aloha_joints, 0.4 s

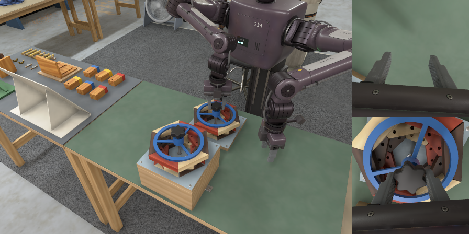R joints 113 3 -107 96 -71 21 144, 415 57 127, 0 0 -100, -63 78 0, 46. L joints 125 59 -135 106 -72 12 92, 457 339 91, 0 0 -100, 64 77 0, 60. Torso joints 710. Base. Camera 1103 593 822, -49 -58 -65, -73 68 -5
[2.181, 1.031, -2.361, 1.848, -1.251, 0.212, 1.604, 0.54, 1.965, 0.047, -1.873, 1.677, -1.246, 0.363, 2.518, 0.42, 0.710, 0.000, 0.000, 0.000]

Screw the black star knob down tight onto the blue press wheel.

[2.181, 1.030, -2.361, 1.848, -1.252, 0.213, 1.605, 0.54, 1.961, 0.050, -1.871, 1.676, -1.250, 0.361, 2.540, 0.58, 0.710, 0.000, 0.000, 0.000]
